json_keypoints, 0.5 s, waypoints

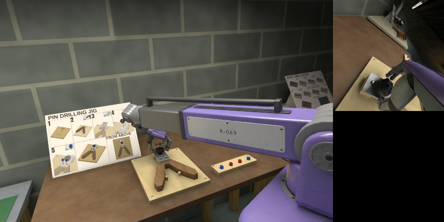R 673 -18 81, 0 0 -100, -46 -89 0, 55, tips 15 13 122, 23 82 123, 6 83 123, -8 31 76, -18 32 68. Base. Camera -18 479 541, 74 -60 -31, -64 -76 -7
{"arm": {"points": [673.0, -17.8, 200.7, 689.9, 15.3, 80.7, 655.7, -50.9, 80.8], "thumb": [15.0, 12.8, 121.9], "index": [23.5, 82.2, 123.3], "middle": [5.9, 82.6, 122.5], "ring": [-8.3, 31.1, 75.6], "little": [-18.0, 31.7, 68.5]}, "base": [0.0, 0.0, 0.000]}

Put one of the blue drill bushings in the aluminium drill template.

{"arm": {"points": [672.9, -17.6, 220.3, 689.7, 15.3, 100.3, 655.7, -50.6, 100.4], "thumb": [15.2, 12.9, 121.7], "middle": [6.1, 82.9, 122.6], "ring": [-8.3, 31.8, 77.7], "little": [-18.1, 32.7, 70.5]}}
